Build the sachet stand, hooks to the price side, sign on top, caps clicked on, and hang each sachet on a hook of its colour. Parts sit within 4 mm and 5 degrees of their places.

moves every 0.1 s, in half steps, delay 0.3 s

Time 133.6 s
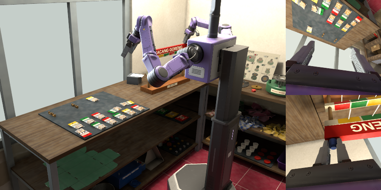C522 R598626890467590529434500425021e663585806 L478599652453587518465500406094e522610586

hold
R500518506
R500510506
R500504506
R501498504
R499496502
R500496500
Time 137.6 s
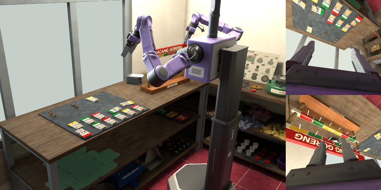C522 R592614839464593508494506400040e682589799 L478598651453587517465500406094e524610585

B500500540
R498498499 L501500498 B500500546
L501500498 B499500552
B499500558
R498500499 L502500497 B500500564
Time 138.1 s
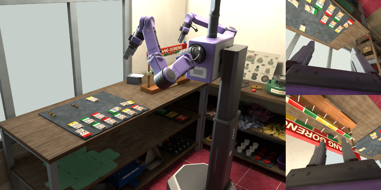C522 R571614834464593503507506400040e666589806 L483598633451587511478500402094e536610574

B500500569
B500500573
R498500499 B499500577
L501500498 B499500580
B499500584
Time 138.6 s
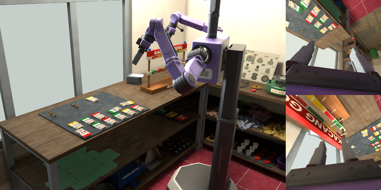C522 R541614821464593496527506404040e636589813 L495599607450587501498500400094e562610558

B500500586
B500500589
B500500590
B499500592
B499500592
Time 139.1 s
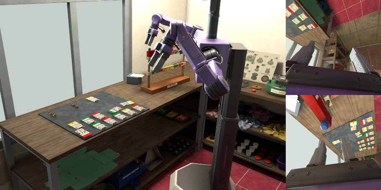C522 R504614792467593486553506415040e596589812 L521599574452587487526500404094e599611546

B499500592
B500500591
B500500591
B500500589
B499500587
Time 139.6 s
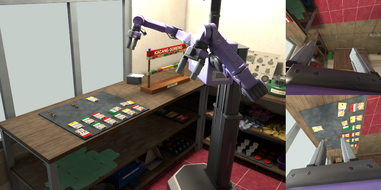C522 R471614745474593475579506439040e555589798 L563599546459587471558500419094e642611546

B499500583
B499500580
B500500577
B500500573
B500500568
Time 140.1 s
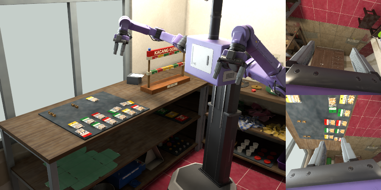C522 R459614702481593469593506463040e523589773 L601599536469587461578500437094e681611559

B499500562
B499500557
B500500552
B500500546
R497500501 L496500499 B500500539
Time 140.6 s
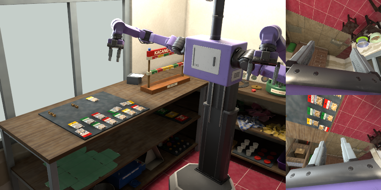C522 R458614663489593465599506486040e504589748 L636599535479587455591500458094e707611576

B500500532
R499500504 B500500526
B500500519
B500500512
R500500504 L497500501
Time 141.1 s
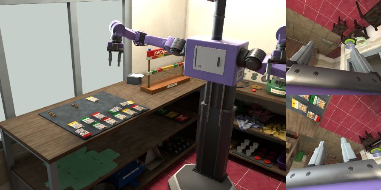C522 R461614640494593464600506500040e495589732 L656599539486587452596500471094e719610589

B504500498
R499500502 B511500491
B520500484
R496504494500500500500 B529500477
R495504496 L492502492 B538499470
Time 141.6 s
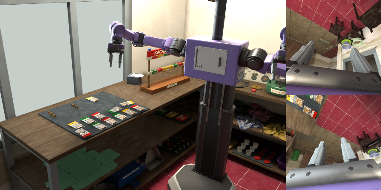C522 R462614636495593464600506503040e494589729 L659598540487587452597500474094e720610589

B545499463
R496502500 B552498459
B558498456
B564497452
B569497449
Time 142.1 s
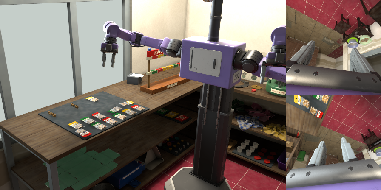C522 R448614637492593464600507494040e488589727 L635599522482587453594500465094e698610563

B572496446
B575496444
B576496443
B577496444
B576496443
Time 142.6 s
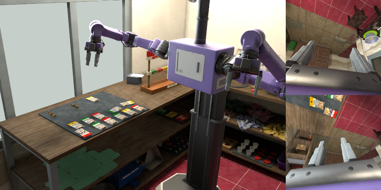C522 R422614642485593466597507476040e477589724 L586599496474587457586500449094e653610524

R500500502 B575496444
B572496447
B569496449
B564497453
B558497458
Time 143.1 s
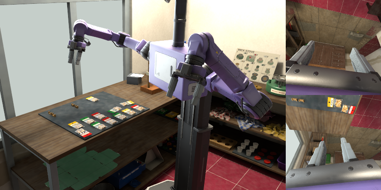C522 R394614653479593470590506457040e464589723 L525599478467587463574500433094e598610492

B552498463
B545498467
B538499474
R504498499 B529499479
R504498499 B521499486
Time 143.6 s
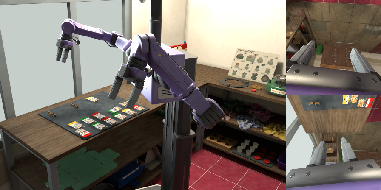C522 R373614666475593473582506444040e454589723 L476599472461587469563500422094e552610475

L508498500 B511499491
L508498500
hold
hold
hold
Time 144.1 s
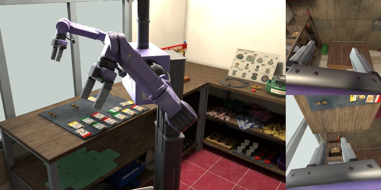C522 R365614671474593475579506439040e450589723 L457599472460587471558500419094e537610472

R496502499
hold
hold
hold
R510516491500490500500
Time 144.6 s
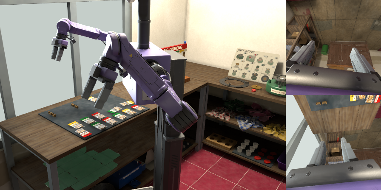C522 R366614671473593475579506439040e450589723 L458599472459587471558500419094e537610472

R516538483500480500500
R527562475502468500500
R533576469502460500500
R541586465502454500500
R542590462502452500504
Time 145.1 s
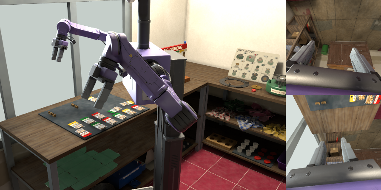C522 R368617669475593474583506444040e451591724 L458599472459587471558500419094e537610472

R542590462502452500500
R542592462504452501518
R542592462504452501500
R544592462504452501512
R544592464504452501500
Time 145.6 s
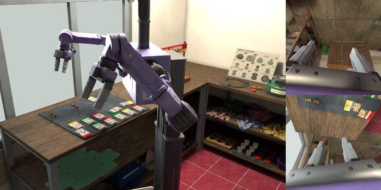C522 R375634662484594469596507472059e454594725 L458599472459587471558500419094e537610472

R544592462504452501500
R542592464506452500500
R542592464506452500500
R541592467508454500500
R542592464508454500500
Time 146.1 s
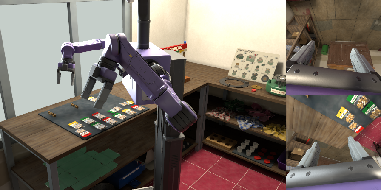C522 R384653655494595469600508506074e452595724 L458599472459587471558500419094e537610472

R542594464508454500500
R542594464509452502500
R543594466509452502500
R543592466511452501500
R541592467510454499500
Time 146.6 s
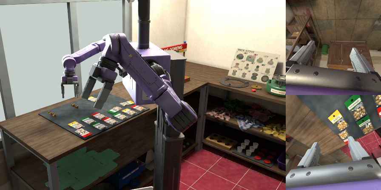C522 R393674647505597475591506541074e443593720 L458599472459587471558500419094e537610472

R541594467510456499500
R538598470510458499500
R533602475508464500500
R523594484506474500500
R512580491
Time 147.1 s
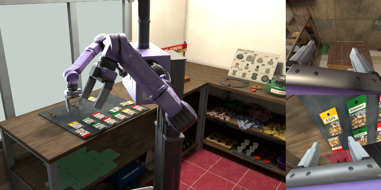C522 R400691641511598483575503566074e431593710 L458599472459587471558500419094e537610472

R505552497
hold
R502508500500500500500
hold
hold
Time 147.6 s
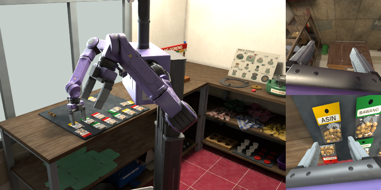C522 R404707638513598489565500576074e423598702 L458599472459587471558500419094e537610472

hold
R498500500
R497498503
R490488509
R479480516
R476492519
R476510519
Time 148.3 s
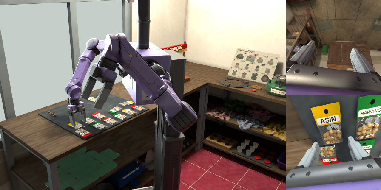C522 R404708638513598489565500576074e424598702 L458599472459587471558500419094e537610472

R483516513
R491512506
hold
hold
hold
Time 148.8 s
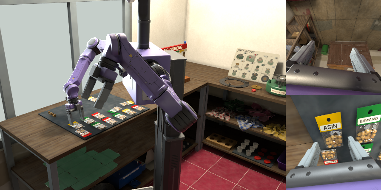C522 R400708641513598489565500576074e424598702 L458599472459587471558500419094e537610472

R500512500500502500500
R500524500
R500534500
R502534500
R502524501
